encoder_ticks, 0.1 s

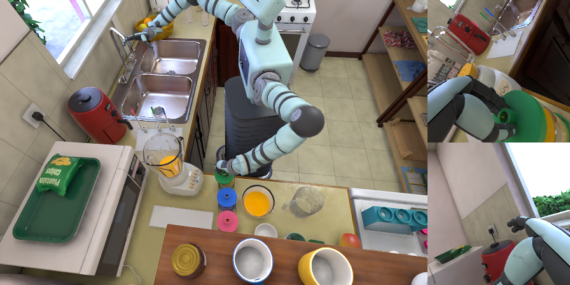R joints 92 66 -125 68 -98 -72 -45, 584 -261 1274, 0 98 -19, 94 7 35, 81, tips 13 -31 89, 18 110 90, 3 110 91. L joints 21 127 -74 131 29 11 39, 238 437 1077, 5 7 -100, -83 56 0, 16, tips 12 -18 105, 20 -47 106, 5 -46 105. Torso joints 418. Base. Camera 289 850 2026, -3 -52 -85, -99 13 -5
3092,2795,623,2823,932,1232,1532,81,13,-31,89,18,110,90,3,110,91,2289,3489,1202,3535,2383,2175,2487,16,12,-18,105,20,-47,106,5,-46,105,418,0,0,2048

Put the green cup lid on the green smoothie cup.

3092,2794,622,2821,932,1232,1533,81,13,-31,89,18,110,90,3,111,91,2233,3498,1233,3526,2391,2218,2441,1,14,-36,100,18,-37,102,5,-38,102,417,0,0,2048
